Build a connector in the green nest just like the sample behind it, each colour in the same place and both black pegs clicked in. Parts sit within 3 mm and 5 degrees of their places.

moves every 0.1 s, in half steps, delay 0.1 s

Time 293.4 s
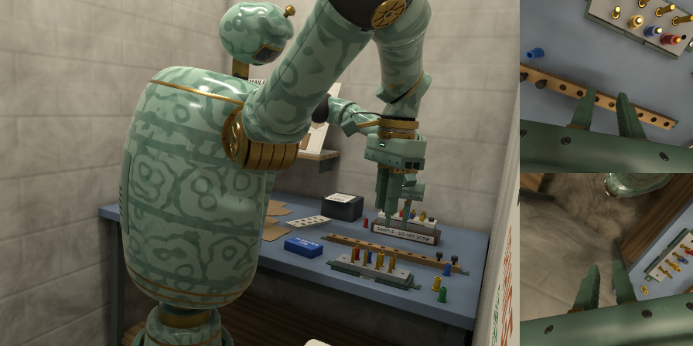C510 R561547427500600500471500596019e528469366 L593577509500600500404500527029e543504557

L504498602502452500500
L504498604502450500500
L506498602500450500500
L506498602500452500500
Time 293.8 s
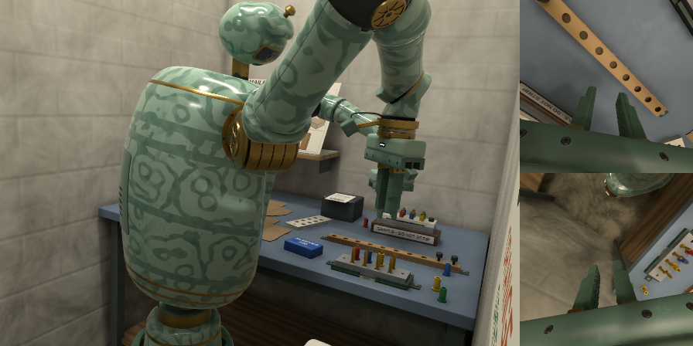C510 R561547427500600500471500596019e528469366 L595577534500600499401500485029e538502570

L504498604502452501500
L504498602502450501500
L503498600500450500500
L504498602500452500500e481496530
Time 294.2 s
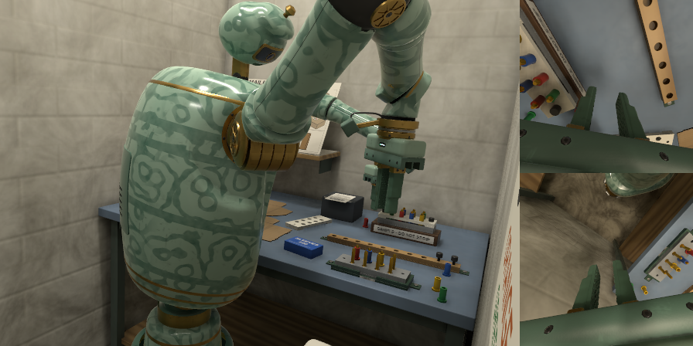C510 R561547427500600500471500596019e528469366 L596577557500600499414499449029e532501580

L506498602502452500500e484486517
L506500596502454500500e489484507
L503524576502466500500e499506504
L501552551502480500500
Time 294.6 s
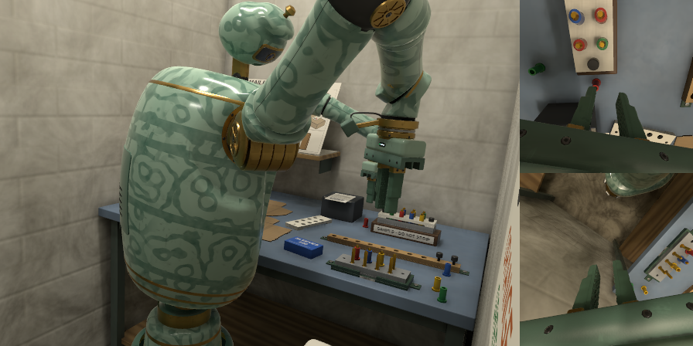C510 R561547427500600500471500596019e528469366 L597579574499600500432499427029e530500583

L500560525
L500552506e503538505
L500528498501500498500e500522506
hold
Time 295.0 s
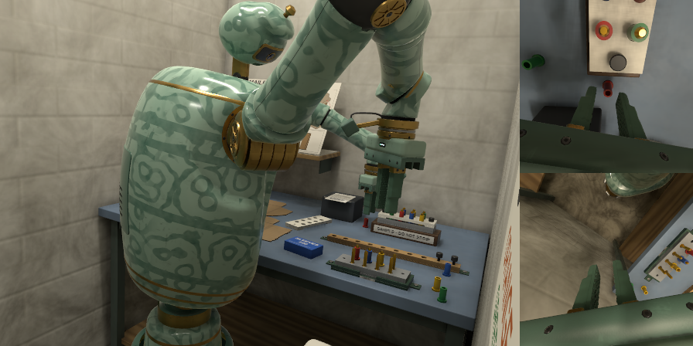C510 R561547427500600500471500596019e528469366 L597590577500600500435500424029e531508584

L498500499500500500500
hold
L500500500
hold
L498500500
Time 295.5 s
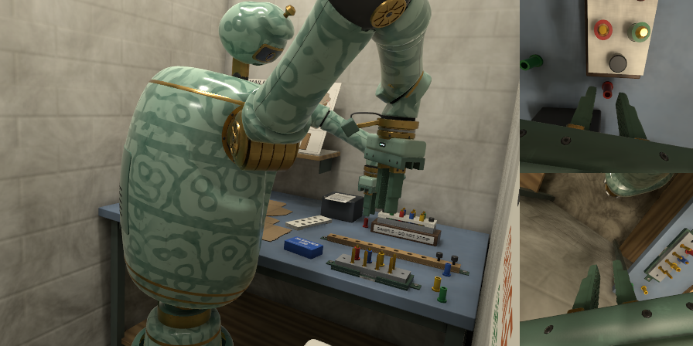C510 R561547427500600500471500596019e528469366 L597590577500600500435500424029e531508584

L494512500
L488526501
L490532502
L496528501
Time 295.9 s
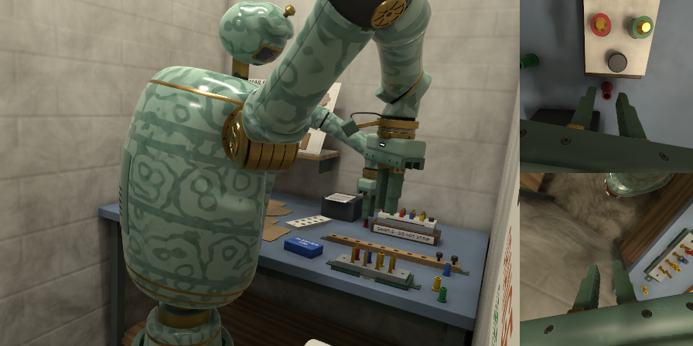C510 R561547427500600500471500596019e528469366 L595594577500600500435500424029e531510585

L500516500
L500504500
hold
L498498500500500500471
hold
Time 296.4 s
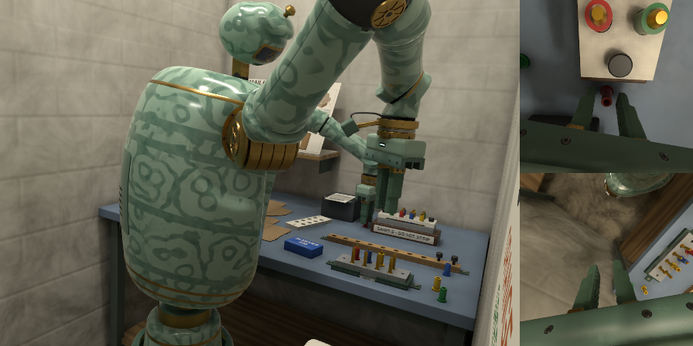C510 R561547427500600500471500596019e528469366 L595597578500600500435500424029e531511584

hold
hold
L500496498
L500484498
